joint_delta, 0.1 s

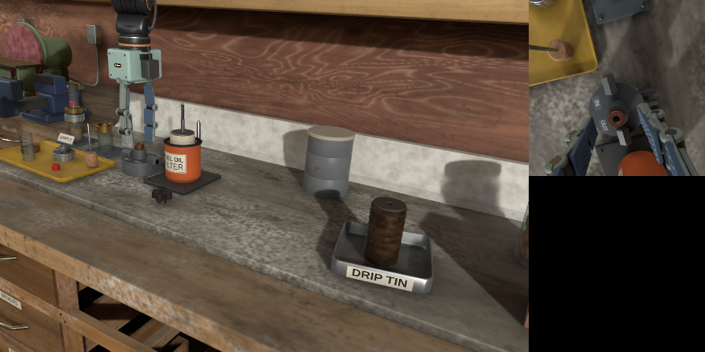R joints -33 59 23 59 -21 65 -62, 500 448 83, 0 0 -100, 90 43 0, 53. Torso joints 411. Base. Camera 197 -452 342, 55 76 -35, 82 -57 6

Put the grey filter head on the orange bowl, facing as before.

R499517496504496478503500
